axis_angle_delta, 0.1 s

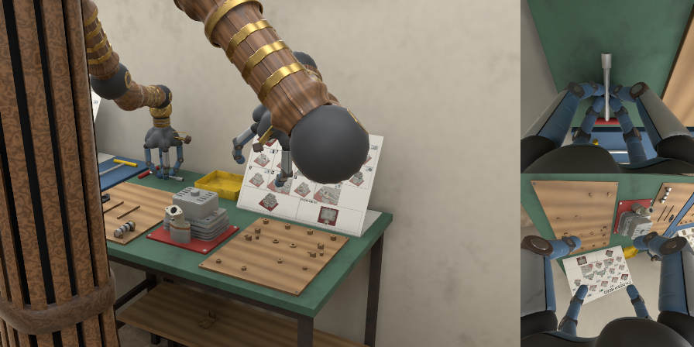R 423 -124 320, 24 52 -82, 34 74 57, 129, tips 0 -75 179, 74 0 179, 0 74 179, -74 0 179. L 589 627 10, 0 0 -100, -43 -90 0, 16, tips 0 17 179, 19 -1 179, 1 -19 179, -17 1 179. Base. Camera -500 -1137 807, 61 70 -36, 75 -66 0

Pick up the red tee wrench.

right position: 0.0 0.0 0.0; gripper: 13.0; thumb: 0.0 0.0 0.0; index: 0.1 0.0 0.0; middle: 0.0 0.1 0.0; ring: -0.1 0.0 0.0
left position: 0.0 -0.1 -0.1; gripper: 0.0; thumb: 0.0 -2.6 -1.6; index: -3.5 0.1 -2.5; middle: -0.1 3.6 -2.5; ring: 3.2 -0.1 -2.4
base: 0.0 0.0 0.0
